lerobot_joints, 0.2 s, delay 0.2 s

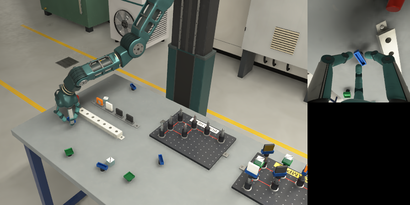R joints 17 29 52 -30 -52 -129, 550 -188 879, 0 0 -100, -58 82 0, 36, tips 0 -26 152, 23 13 153, -22 13 153. Torso joints 832. Base. Camera 1156 784 1768, -63 -51 -59, -64 77 2
{"j1.pos": 16.9, "j2.pos": 29.0, "j3.pos": 52.1, "j4.pos": -30.2, "j5.pos": -51.6, "j6.pos": -129.3, "grip.pos": 24, "thumb_x.pos": 0.0, "thumb_y.pos": -26.1, "thumb_z.pos": 152.1, "index_x.pos": 22.8, "index_y.pos": 13.2, "index_z.pos": 152.7, "middle_x.pos": -22.3, "middle_y.pos": 12.9, "middle_z.pos": 152.7, "t1.pos": 832.0, "forward.pos": 0.0, "left.pos": 0.0, "turn_left.pos": 0.0}

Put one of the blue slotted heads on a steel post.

{"j1.pos": 16.9, "j2.pos": 28.9, "j3.pos": 52.1, "j4.pos": -30.2, "j5.pos": -51.7, "j6.pos": -129.3, "grip.pos": 15, "thumb_x.pos": 0.0, "thumb_y.pos": -20.3, "thumb_z.pos": 153.1, "index_x.pos": 15.7, "index_y.pos": 8.9, "index_z.pos": 152.8, "middle_x.pos": -15.2, "middle_y.pos": 8.7, "middle_z.pos": 152.7, "t1.pos": 832.0, "forward.pos": 0.0, "left.pos": 0.0, "turn_left.pos": 0.0}
